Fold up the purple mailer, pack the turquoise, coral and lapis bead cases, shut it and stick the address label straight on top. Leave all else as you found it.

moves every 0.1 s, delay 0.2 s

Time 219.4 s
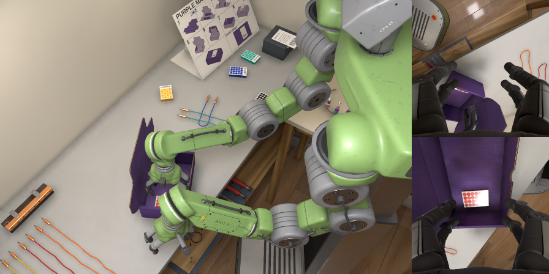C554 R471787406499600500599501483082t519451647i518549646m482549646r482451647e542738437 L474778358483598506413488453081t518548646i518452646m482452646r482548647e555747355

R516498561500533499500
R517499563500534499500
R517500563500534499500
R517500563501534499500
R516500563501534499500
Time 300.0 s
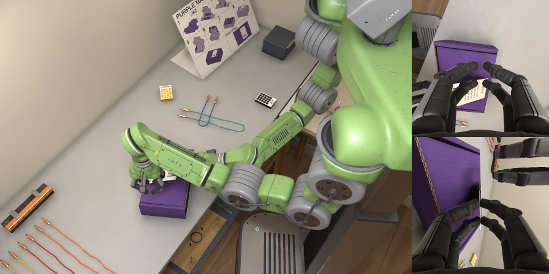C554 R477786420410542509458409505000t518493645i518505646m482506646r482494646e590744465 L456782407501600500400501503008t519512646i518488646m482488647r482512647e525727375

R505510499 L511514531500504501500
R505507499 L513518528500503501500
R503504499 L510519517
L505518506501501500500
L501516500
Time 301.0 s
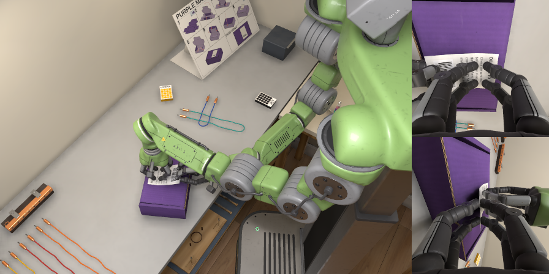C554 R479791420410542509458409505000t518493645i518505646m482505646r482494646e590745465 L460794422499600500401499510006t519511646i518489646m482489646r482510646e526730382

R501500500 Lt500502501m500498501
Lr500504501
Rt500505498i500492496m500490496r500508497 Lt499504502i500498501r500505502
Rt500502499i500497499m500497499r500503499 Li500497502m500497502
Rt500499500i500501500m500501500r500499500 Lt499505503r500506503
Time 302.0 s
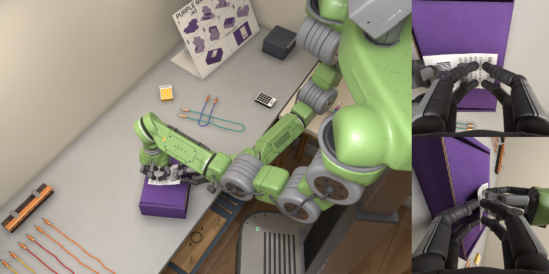C554 R479791420410542509458409504001t518491646i518508646m482508647r482493646e590745465 L460794422499600500401499510004t518510646i518490646m482490646r482510646e526730382

Rt500487500r500485500 Lt500508504i500495502m500495502
Rt500489501r500484501 Lr500510504
Rt501492501r500484501 Lt500509504i500495502m500495502
R502504500i500499500m500498500r500492502 Lm500495502
R502504500t500502500i500494498m500493498r500501500 Lt500510504m500494502r500510504
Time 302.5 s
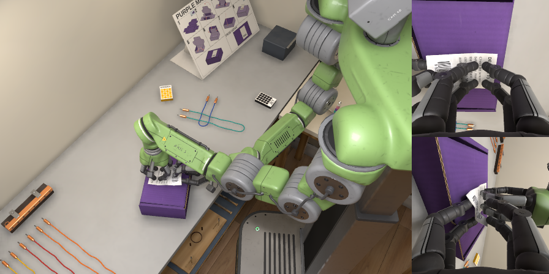C554 R479790420410542509458409504024t518479646i518518646m482519647r482486645e590744465 L460794422499600500401499510005t518510646i518489646m482489647r482511646e526730382

Rt500507498i500489496m500488496r500508498 Li500494502
R501503500t500508498i500488496m500487495r500510497 Lt500511504
Rt500503500i500495499m500495499r500504499
R500498500t500498501i500504502m500504502r500496501 Lt500512504r500511504
Rt500496502i500512504m500514504r500486503 Lm500493502
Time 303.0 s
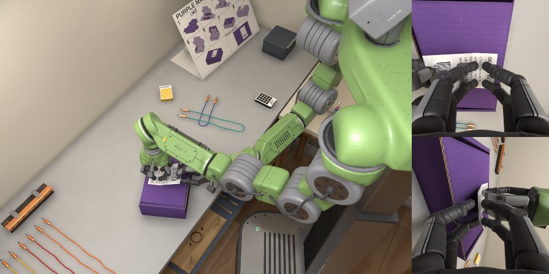C554 R479791420410543509458410504006t518485644i518507643m482507643r482493644e590745465 L460794422499600500401499510005t518510646i518489646m482489647r482511646e526730382

R500498499m500512503r500485503 Lt500513504
Rm500507502r500486503 Li500493502
Rt500499501m500502500r500487502
R500502500r500488502 Lr500511503
Rr500488502 Lm500495501r500510503
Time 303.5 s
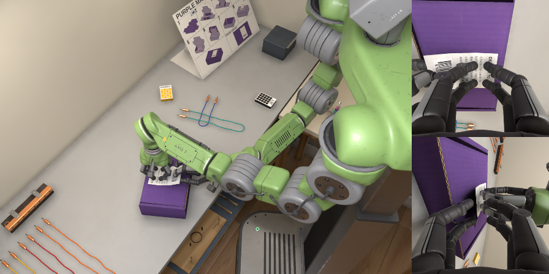C554 R479790420410542509458409504021t518481646i518518647m482519647r482484646e590744465 L460794422499600500401498510010t519513647i518487647m482487647r482512647e526730382

Rr500488502
Rr500487502 Lt499508502i500497501
R502503500 Lm500498501r500507502
R504503500 Lt499506502i500498501
R505504500r500487501 Lt500502501i500500501m500499500r500502501
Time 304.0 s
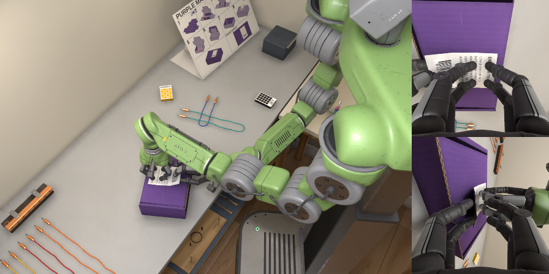C554 R480789420410542509458409504022t518481647i518519647m482519646r482482647e590744465 L460794422498600500401498510014t518515647i518486647m482485647r482515647e526730382

R506504500 Lt500494498i500507497m500507497r500493497
R507504500 Lt500490496i500512495m500512495r500487495
R508503500 Lt500489496i500513494m500514495r500486494
R509503500500501500500 Lr500490496
R510503500r500486501 Li500505498m500506498
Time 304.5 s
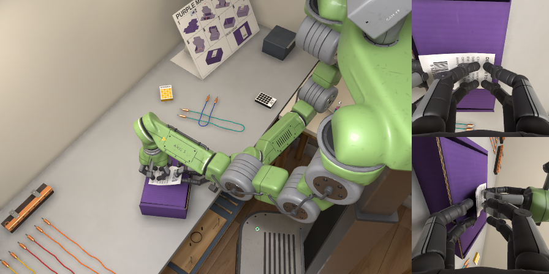C554 R481789420410542508458409504022t518481647i518519647m482519646r482483646e591744467 L459795422498600500401498510000t518508643i518495643m482493644r482506644e526730382

R511504499 Lt500497500m500505498r500494498
R510503499 Lt500498500i500504499m500504499r500495499
R510502499r500488502 Li500503499m500503499r500496499
R511502499r500491502 Lt500499500i500502499m500502499r500497499
R514501499r500494502 Lt500500501i500501500m500501500r500499500
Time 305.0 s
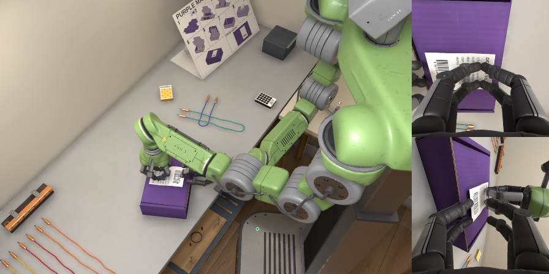C554 R486790419410542509458409504022t518481647i518519647m482519646r482476646e591744469 L459795422499600500401499510000t518507644i518494644m482493644r482506644e526730382

R515499499r500496502 L504508498t500501501i500500501m500500501r500500501
R510497499r500503500 Li500500501
Rr500509499 Li500499501m500499501r500501501
R500500499r500509498 Lt500502502i500498501m500498501r500502501
Rr500507499 Li500497501m500497501r500503501
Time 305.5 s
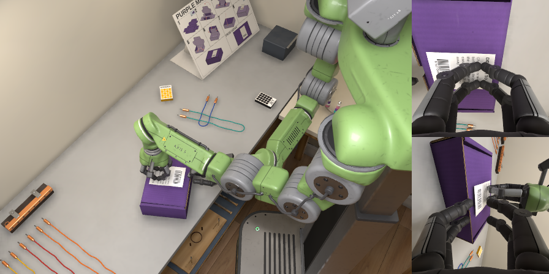C554 R491789419410542509458409504022t518481647i518519647m482519646r482474648e592743473 L460794422499600500401499510000t518508644i518494644m482493644r482506644e526730382

Lt500503502
Li500497502m500497502r500503502
R500501500 Lr500504502
Lt500504502i500497502m500496502
hold
hold
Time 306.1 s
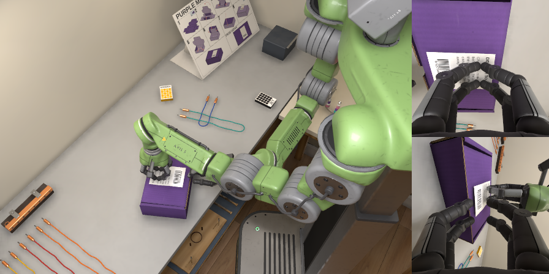C554 R491790419410542509458409504022t518481647i518519647m482519646r482481647e592743473 L460794422499600500401499510000t518508644i518493645m482493645r482507645e526730382

R504492502500500499500 L503502498i500496502
R507485506500500498500 L504496498
R505481516500500495500e515493511 L509491498
R500481525500500493500e524495506 L516489498i500498500
R497482530499500492500e528497499 L521496497t500501500i500498500r500502500
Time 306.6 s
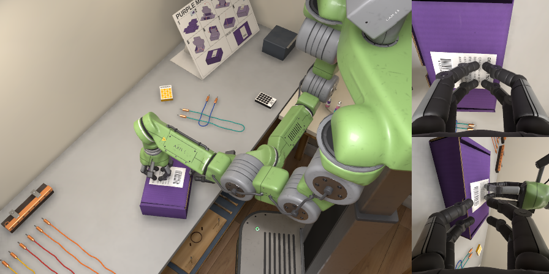C554 R492785422411545509455411505022t518481647i518519647m482519646r482481647e595741476 L461793422500600500401500510005t518511646i518490647m482489646r482510646e527730381

R496483530499500492500e527499491 L521505496e509504496
R495484529499500492500 L513512497
R494484529500500492500 L505514499
R493486530500500492500 L501510499
R494486528500500492500 L501507499t500501501r500501501
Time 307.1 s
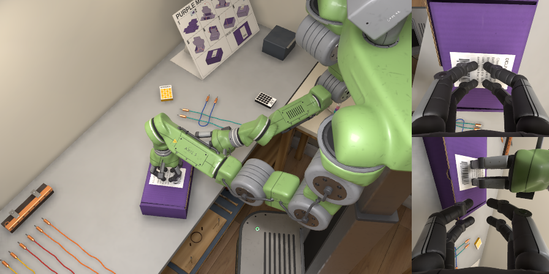C554 R490777438419558508442419506022t518481647i518519647m482519646r482481647e608738471 L468794421499600500401499510007t518511646i518488646m482488646r482511646e533733379

R496491518 L501501499
Re501498495 L503494499m500499501e502503499
L509489498t500501501r500501501
R501500500500500500500 L516488498
L522497497
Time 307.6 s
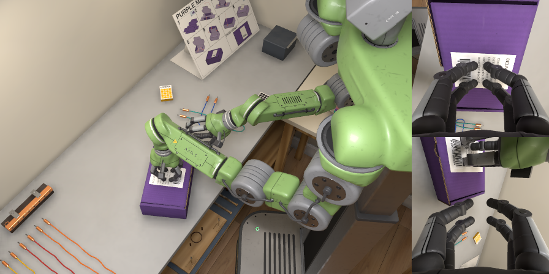C554 R488774446424564508436423506022t518481647i518519647m482519646r482481647e610736464 L469792421500600500401500510009t518512647i518488647m482488647r482512647e534734378

L521507497
L513514498r500499500
R500500499 L505515499
L501510500
Lr500501500
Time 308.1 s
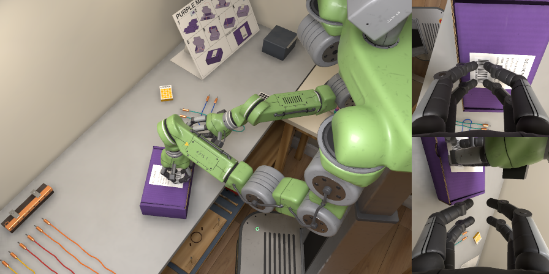C554 R489773445424564507436423506022t518481647i518519647m482519646r482481647e610736464 L477794420499600500401499510008t518511646i518488647m482487647r482511646e539736376

Lm500501499
hold
hold
Lm500501500r500502501
R499500500 Lt500502501m500500501
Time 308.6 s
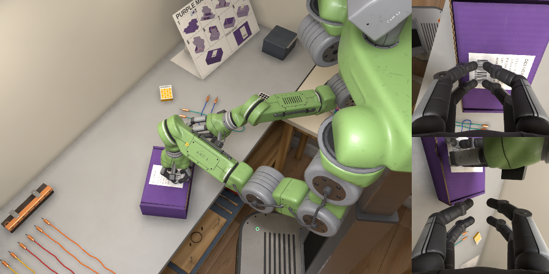C554 R489773445424564507436423506022t518481647i518519647m482519646r482481647e610736464 L476795420499600500401499510008t519511646i518488646m482488646r482511646e540736376

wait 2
Lt500502501r500503501
hold
Lt500503502r500503502
Rt500495500i500506500m500505500r500495500 L501500499t500510502i500494501m500492501r500510502
Rt500489500i500511500m500511500r500489500 L500485499t500517501i500486500m500484500r500518501
Rt500487500i500513500m500513500r500487500 L497473495500499499500t500524500i500483500m500481500r500525500
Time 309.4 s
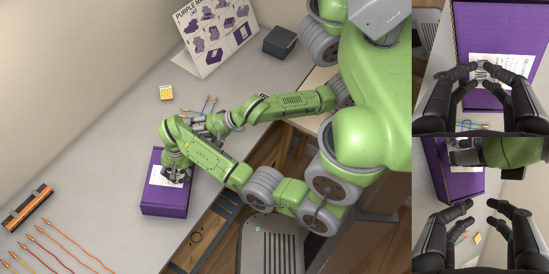C554 R489773445423564507436423506024t518480647i518520647m482520646r482480647e610736463 L477794420499600500401499510010t519513647i518487647m482487647r482513646e540736376

L495468488t500516499i500484500m500484500r500517499
L493474475500497500500t500506499m500491500r500507499
L488481461500496500500
L485487452500495500500t500498500
L483489448500494500500
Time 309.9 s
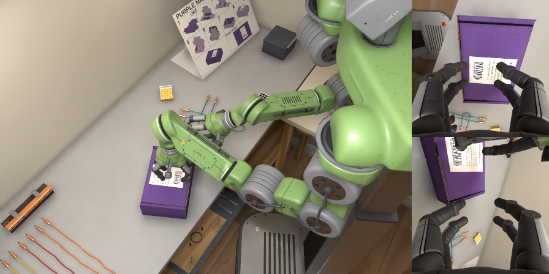C554 R489773446424564507436423506049t518467647i518532647m482533647r482468647e610736464 L473782411500600500400500507051t519534646i518468647m482467647r482534646e539732373

L483489448500494500500
L483489448499494500500
L483488449499495500500
L483488449499495500500
L487491460500496500500
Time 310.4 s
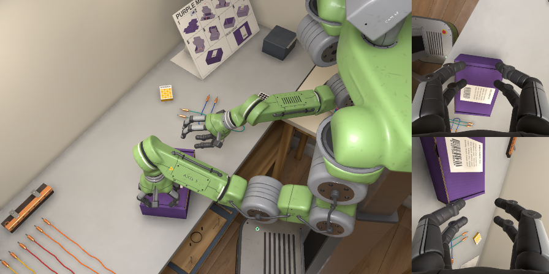C554 R488773445424564507436423506050t518467647i518533647m482533647r482467647e610736463 L464776385500600501400500496050t519533647i518467647m482467647r482534646e537730364

L494495479
L500499494499499500500
hold
hold
L501499501
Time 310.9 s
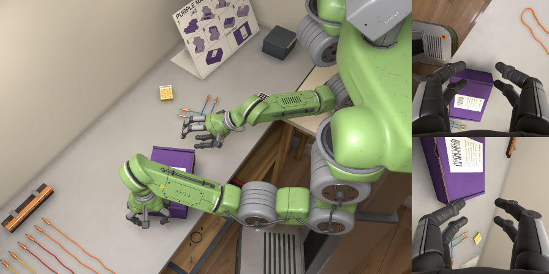C554 R488773445424564507436423506050t518467647i518533647m482533647r482467647e610736463 L461774374500600500400500492050t519533647i518467647m482467647r482534646e534729361

hold
R502499500 L500499500
L500499500
hold
hold
R499490511500501495500e495503488
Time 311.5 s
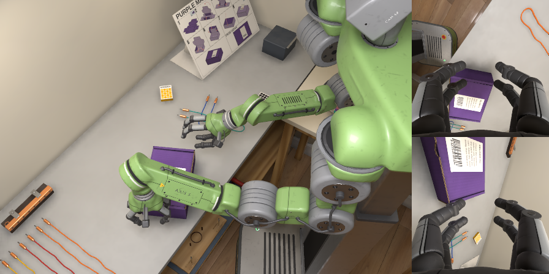C554 R489773446424564507436423506050t518467647i518533647m482533647r482467647e610736464 L460774374500600500400500492050t519533647i518467647m482467647r482534646e534728361

R496481522499501490500e486507477
R494475528498500488500e476510473
R494476528499500488500e468512478 Le500500500
R494476529499500488500e459511484 Le500498500
R495477528499500488500e458504491
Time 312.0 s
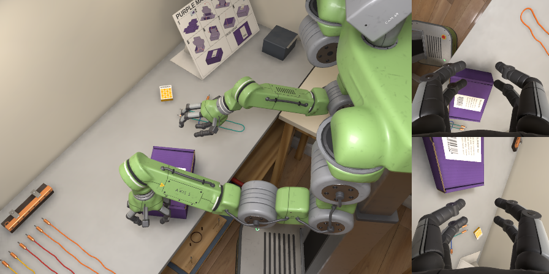C554 R487765456434575507426434508050t518467647i518533647m482533646r482467647e602739454 L460774374500600500400500492050t519533647i518467647m482467647r482534646e534729361

R498485518e471499497 Le500501500
R500493507500501497500e489498500
Re497500501
hold
hold
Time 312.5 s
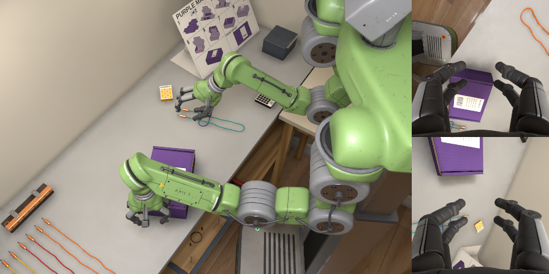C554 R485759463443582506419442509050t518467647i518533647m482533646r482467647e591740452 L460774374500600500400500492050t519533647i518467647m482467647r482534646e534728361

hold
hold
hold
hold
hold
hold
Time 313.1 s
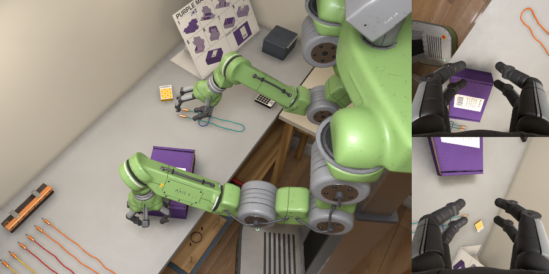C554 R485759463443582506419442509050t518467647i518533647m482533646r482467647e591740452 L460774374500600500400500492050t519533647i518467647m482467647r482534646e534729361

hold
hold
hold
hold
hold
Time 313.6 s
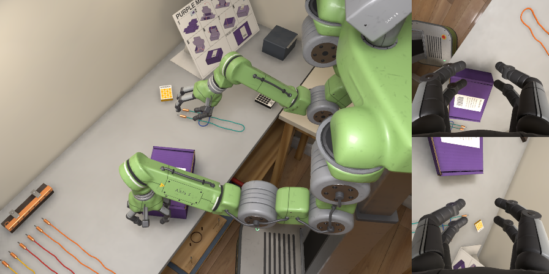C554 R486759463443582506419442509050t518467647i518533647m482533646r482467647e591740452 L460774374500600500400500492050t519533647i518467647m482467647r482534646e534729361

hold
hold
hold
hold
hold
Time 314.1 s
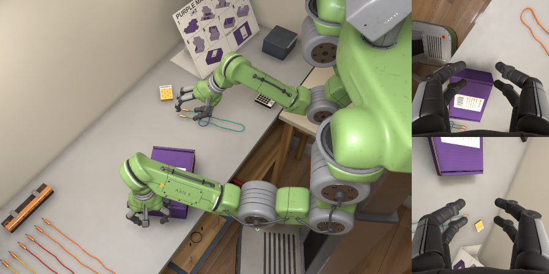C554 R485759463443582506419442509050t518467647i518533647m482533646r482467647e591740452 L460774374500600500400500492050t519533647i518467647m482467647r482534646e534729361

done
